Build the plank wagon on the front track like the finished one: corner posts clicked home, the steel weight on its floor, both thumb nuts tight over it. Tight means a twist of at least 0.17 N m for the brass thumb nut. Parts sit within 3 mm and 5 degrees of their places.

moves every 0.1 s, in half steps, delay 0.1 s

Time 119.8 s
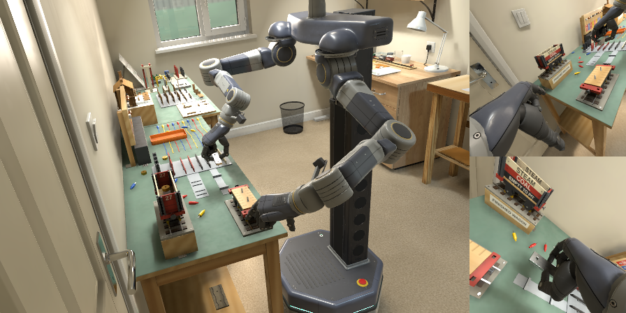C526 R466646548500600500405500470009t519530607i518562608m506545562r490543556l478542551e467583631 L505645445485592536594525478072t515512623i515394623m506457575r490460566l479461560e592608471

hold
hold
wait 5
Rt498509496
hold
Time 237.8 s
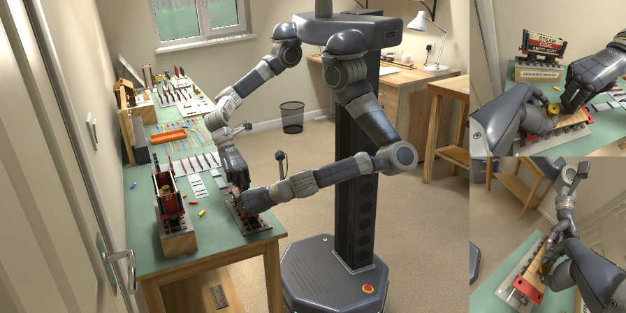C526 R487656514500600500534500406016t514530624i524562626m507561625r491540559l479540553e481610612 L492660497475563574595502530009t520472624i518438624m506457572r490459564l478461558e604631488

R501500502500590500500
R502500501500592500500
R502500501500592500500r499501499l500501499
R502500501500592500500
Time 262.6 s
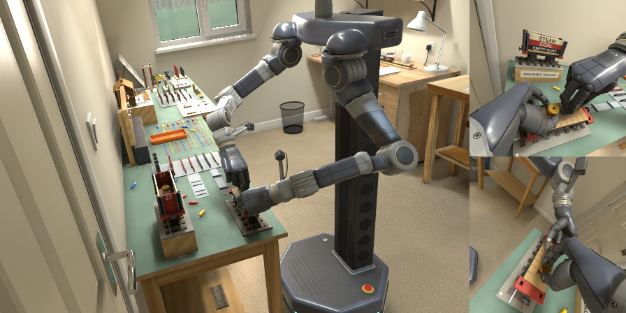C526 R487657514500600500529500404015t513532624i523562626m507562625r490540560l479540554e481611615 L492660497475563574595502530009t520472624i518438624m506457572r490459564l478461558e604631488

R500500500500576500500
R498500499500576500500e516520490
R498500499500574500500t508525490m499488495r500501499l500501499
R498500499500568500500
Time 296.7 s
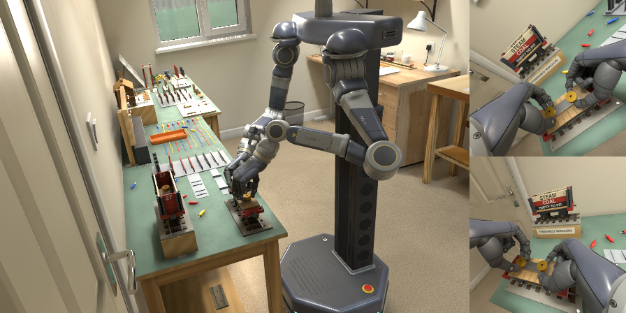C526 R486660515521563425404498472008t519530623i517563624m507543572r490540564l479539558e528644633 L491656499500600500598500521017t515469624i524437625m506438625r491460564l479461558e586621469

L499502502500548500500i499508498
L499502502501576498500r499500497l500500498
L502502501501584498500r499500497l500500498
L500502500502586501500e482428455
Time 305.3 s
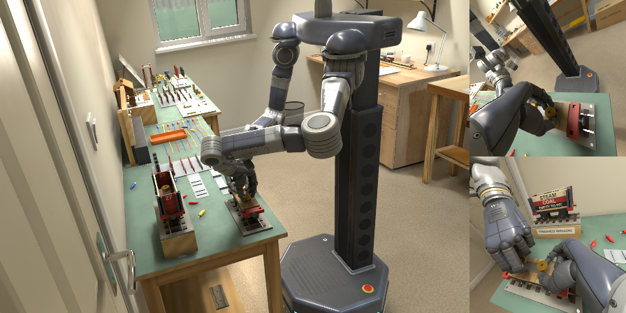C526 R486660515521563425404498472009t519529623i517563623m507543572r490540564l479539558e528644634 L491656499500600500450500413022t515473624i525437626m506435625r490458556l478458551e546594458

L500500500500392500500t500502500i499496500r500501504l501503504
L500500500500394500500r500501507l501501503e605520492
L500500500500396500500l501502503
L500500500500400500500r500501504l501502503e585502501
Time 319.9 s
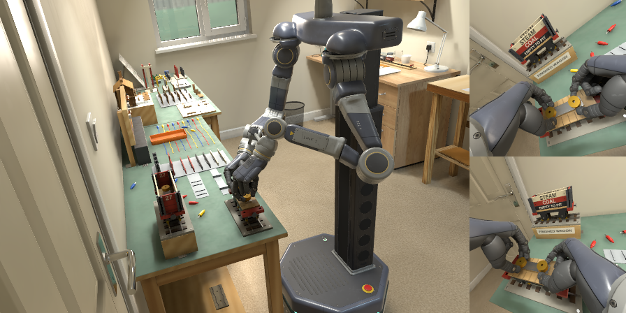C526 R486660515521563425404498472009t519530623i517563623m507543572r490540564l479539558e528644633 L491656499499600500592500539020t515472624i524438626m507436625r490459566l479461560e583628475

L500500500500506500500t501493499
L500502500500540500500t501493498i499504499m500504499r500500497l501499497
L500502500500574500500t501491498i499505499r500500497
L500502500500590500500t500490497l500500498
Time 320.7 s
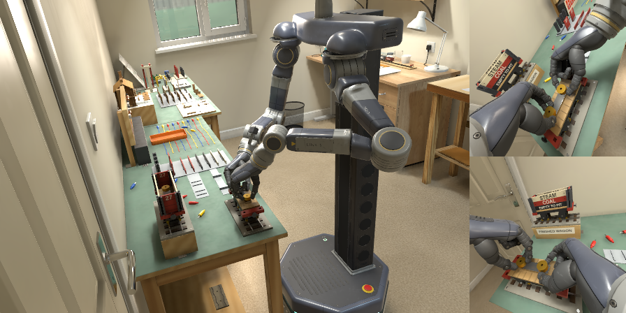C526 R486660515521563425404498472009t519530623i517563623m507543572r490540564l479539558e528644634 L491656499501600499592499461017t516469624i524437625m506438625r491459559l479460554e586606458

L500502500502590501500r499499498
L500502500502592501500t499488496r499499498
L500502500500594500500l500499499
L500502500500594500500
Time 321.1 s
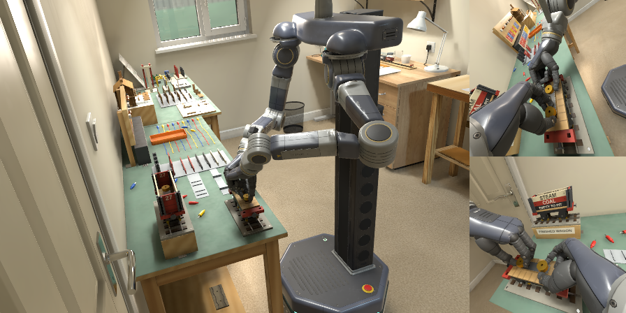C526 R486660515521563425404498472009t519530623i517563623m507543572r490540564l479539558e528644633 L491656499500600500548500412016t516469624i524437626m506439625r490458557l479459552e575601455

L500500500500592500500e407478505
L500500500500592500500t499490497i499506498m500505498r500499499
L502502501500592500500t499491498e409474517
L502502501498592499500t499492498i499505498m500504498
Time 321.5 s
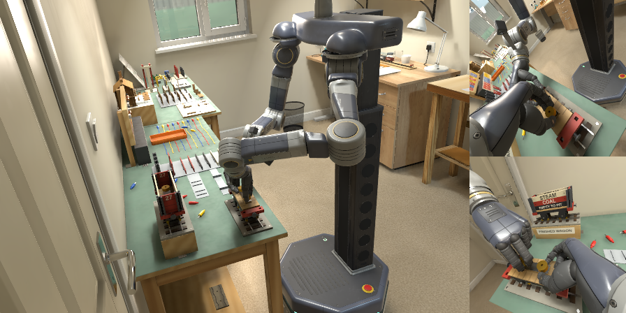C526 R486660515521563425404498472009t519529623i517563623m507543572r490540564l479539558e528644634 L491656499500600501479501402016t515469624i524437626m506438625r490458556l478458551e555598456

L500500500498592499500t499492498e417472527
L501500498500590500500t499490498i499504499
L500500500500586500500t499491498i499504499e435468529
L500500500500556500500
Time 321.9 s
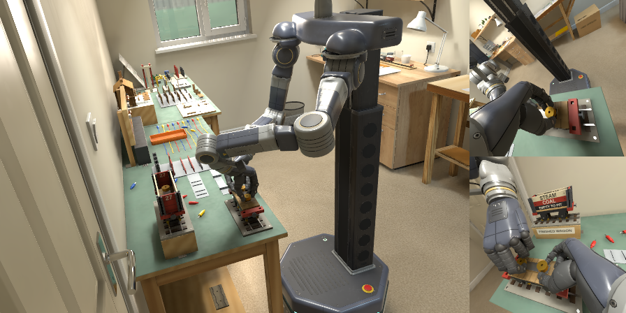C526 R486660515521563425404498472009t519529623i517563623m507543572r490540564l479539558e528644633 L491656499500600500422500438017t514470624i524438625m506439625r490457556l478458551e538592462

L500500500500522500500
hold
hold
L500500500500488500500t500495498i500502499m500502499
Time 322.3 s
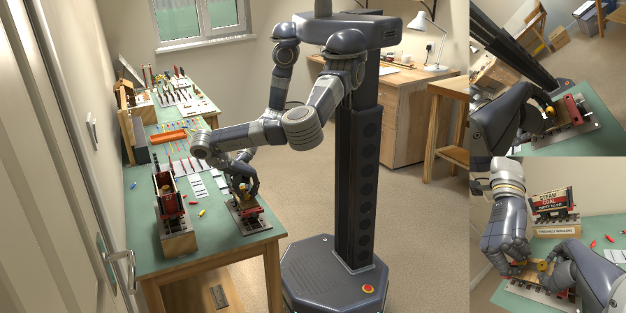C526 R486660515521563425404498472009t519529623i517563623m507543572r490540564l479539558e528644633 L491656499500600500408500460017t514470624i524437625m506438625r490457556l478458551e532589464

L502502501500472500500t500499500i500501500m500501500e516502490
L502502501500444500500t500501500i500499500m500499500
L500500500500418500500t500502500i500497500m500497500e559520472
L501500498500404500500t501503500i500495500m500496500
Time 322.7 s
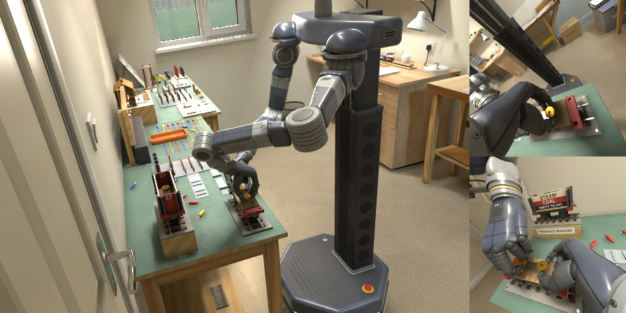C526 R486660515521563425404498472009t519529623i517563623m507543572r490540564l479539558e528644633 L491656499500600500420500440019t513472624i524437625m506438625r490457556l478458551e536590462

L502500499500402500500t501504500i500495500m500494500r500501502l500501501e586524469
L500500500502402501500t501503500i500496500r500501504l501502503
L500500500502404501500r500502507l501502506e596520481
L500500500500404500500l501502504
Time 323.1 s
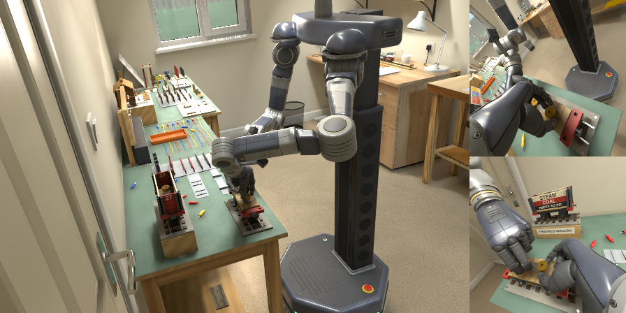C526 R486660515521563425404498472009t519529623i517563623m507543572r490540564l479539558e528644634 L491656499500600500480500402029t514475624i524432625m506432625r490458557l478459552e555596456

L502500501500402500500r500501503l500500502e596512493
L500500500500402500500r500500502l500500502
L500500500500404500500r500500502l500500502
L499500502500410500500r500500502
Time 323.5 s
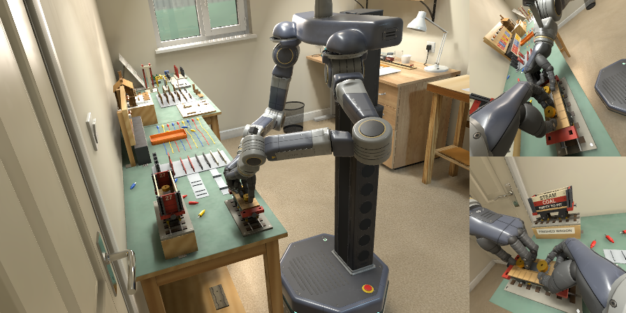C526 R486660515521563425404498472009t519529623i517563623m507543572r490540564l479539558e528644634 L491656499501600500551500414030t515476624i524431625m506431625r490460563l478461556e575598454

L499500502500416500500r500500502l500500502e549528517
L500500500500418500500r500500502
L500500500500416500500e525564537
L498500499500414500500
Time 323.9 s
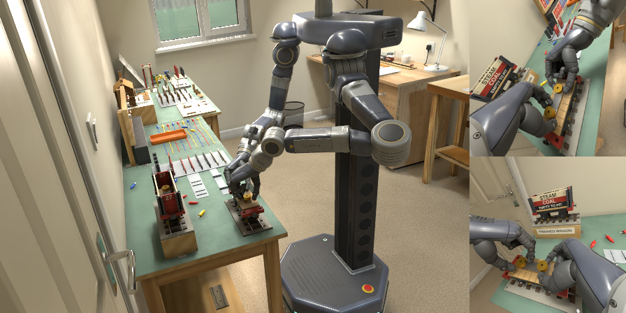C526 R486660515521563425404498472009t519529623i517563623m507543572r490540564l479539558e528644634 L492656499501600500593500463030t515476624i524431625m506431625r490460565l478461559e586603457

L496500499498408499500l501500500
L497500497498412499500
L499500498498432501500
L501502496498458499500
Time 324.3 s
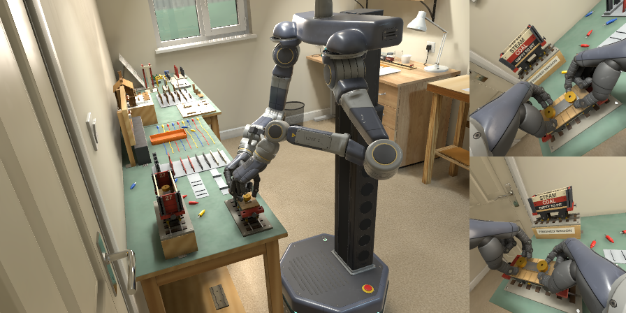C526 R486660515521563425404498472009t519530623i517563623m507543572r490540564l479539558e528644633 L491656499500600501596500527030t515476624i524431625m506431625r490459566l479461559e584621469

L502502499
L502502499499496498500
hold
L500502500500500500500
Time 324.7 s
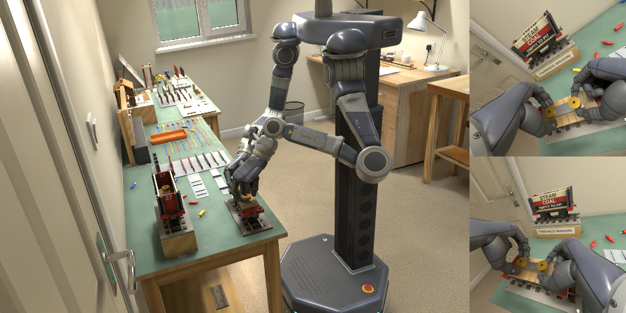C526 R486660515521563425404498472009t519529623i517563623m507543572r490540564l479539558e528644633 L491656499500600500589500545030t515476624i524431625m506431625r490459566l479461559e582626473

hold
hold
Lt500495500i500505500m500505500
hold
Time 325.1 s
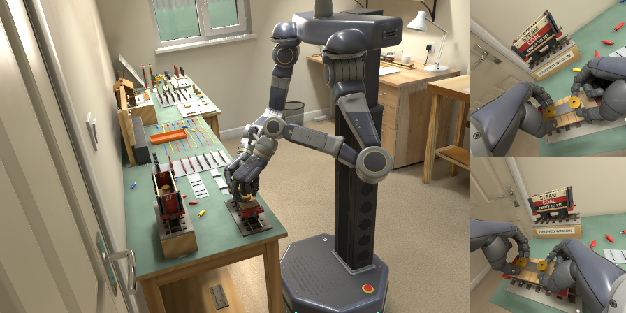C526 R486660515521563425404498472009t519529623i517563623m507543572r490540564l479539558e528644633 L491656499499600500589500545030t515476624i524431625m506431625r490459566l479461559e582626473

Lt500495500i500505500
Lt500496500i500505500m500505500
Lt500496500i500505500
Lt500501500i499500500m501505500
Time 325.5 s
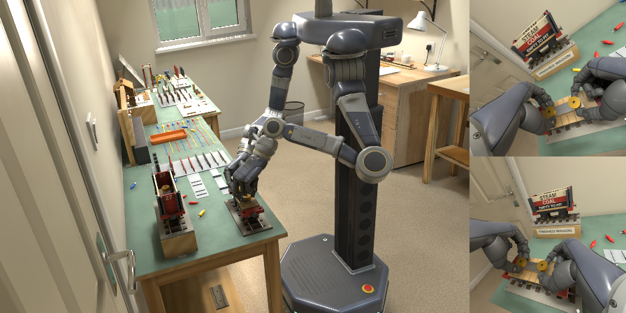C526 R486660515521563425404498472009t519529623i517563623m507543572r490540564l479539558e528644633 L491656499499600500589500545019t515470625i524436626m506437625r490459566l479461559e582626473

Lt501496499i499503499m500501499
Lt501491497i499505498m500503498r500500498l500500498
Lt501488497i499506498m500504498r500500497
L500500500t501490497l501500497
L498500499500516500500r500500497
L498500499500552500500r500500497l501499498
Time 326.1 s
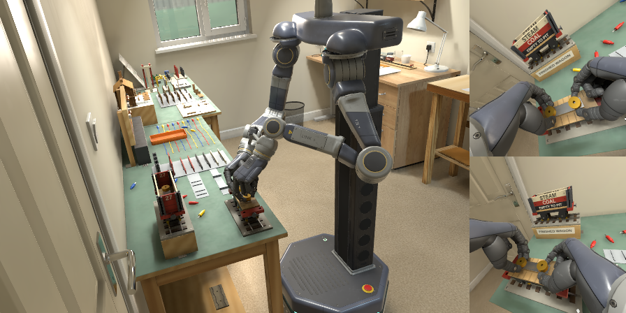C526 R486660515521563425404498472009t519529623i517563623m507543572r490540564l479539558e528644633 L491656499500600500589500545017t515469624i524437625m506438625r490460564l479461557e582626473

L500500500501584498500l500500498
L502502501501594498500r500500497l500500498
L501502502502594501500t501490497i499506498l500500498
L501502502502588501500t501488497i499507498m499505498r500499497l500499498
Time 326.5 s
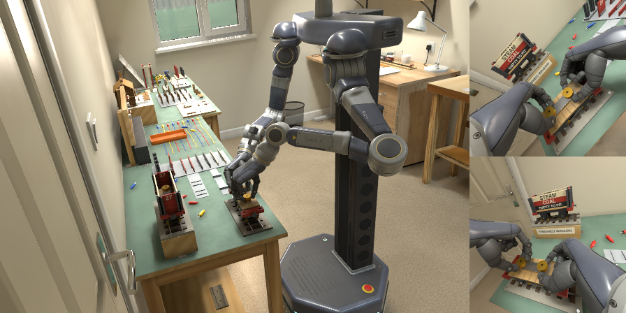C526 R486660515521563425404498472009t519529623i517563623m507543572r490540564l479539558e528644634 L491656499501600499600499493017t515469624i524436625m506438625r490460561l479460555e587612462

L500500500502584501500t501487496i499508498m499506497r500499497l500499498
L500500500502584501500l500499498
L499500502502584501500r500499498
L499500502502588501500l500499499
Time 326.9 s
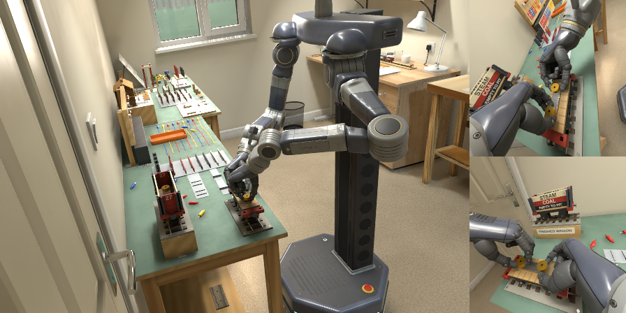C526 R486660515521563425404498472009t519529623i517563623m507543572r490540564l479539558e528644634 L491656499500600500575500434016t515469624i524436625m505438625r490459557l479459552e581597454

L501500502500594500500
L501500502500596500500r499499499
L501500502501596498500e404484507
L502500501501596498500
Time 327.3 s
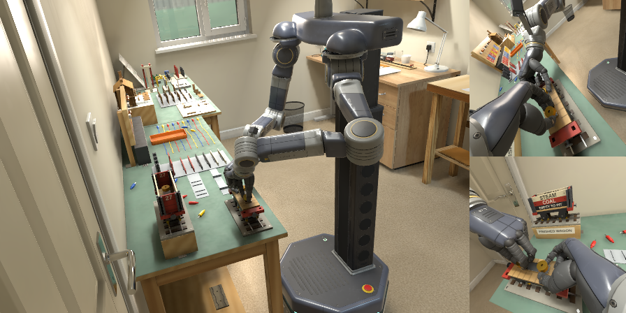C526 R486660515521563425404498472009t519529623i517563623m507543572r490540564l479539558e528644634 L491656499500600500516500401016t515469624i524437625m505438624r490458556l478458551e566598454

L502500501500596500500e404476519
L502500501500596500500
L502500501500596500500e416474531
L502498501500596500500
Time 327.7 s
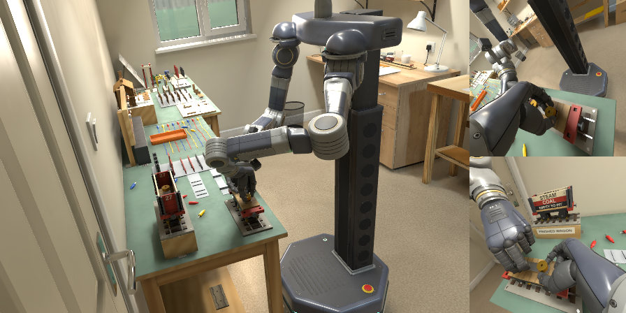C526 R486660515521563425404498472009t519529623i517563623m507543572r490540564l479539558e527644634 L491656499500600501447501415016t515469624i524437625m505439624r490458556l478458551e545593458

L502500501498594499500t500487496m501504499r500499500e436476533
L502500501498566499500
L502498499500528500500
hold
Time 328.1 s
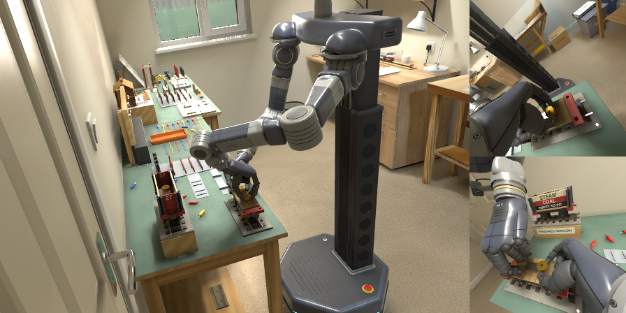C526 R486660515521563425404498472009t519529623i517563623m507543572r490540564l479539558e528644634 L491656499501600500407501464016t515470624i524437625m506439625r490457556l478458551e531589465

hold
L501500498498488501500i499506498
L501500498498472501500t500494499i500503499m500502499
L502500499499442502500t500501500i500499500m500499500e534508479
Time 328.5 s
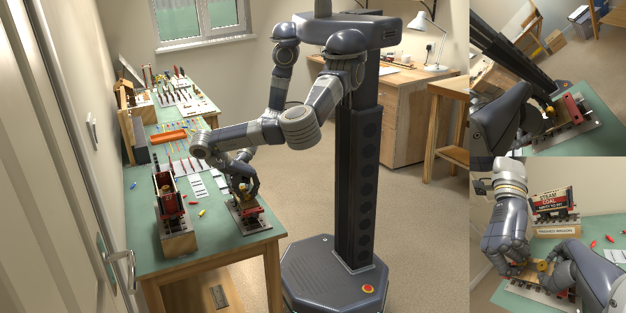C526 R486660515521563425404498472009t519529623i517563623m507543572r490540564l479539558e528644634 L491656499501600500407501463016t515470624i524437625m506439625r490457556l478458551e532589465

L502500499500414500500t501502500i500498500m500499500
L502500499500402500500t501503500i500497500m500497500
L501502498500400500500t502503500i500496500m500496500e587526468
L500502500500400500500t501503500i500496500
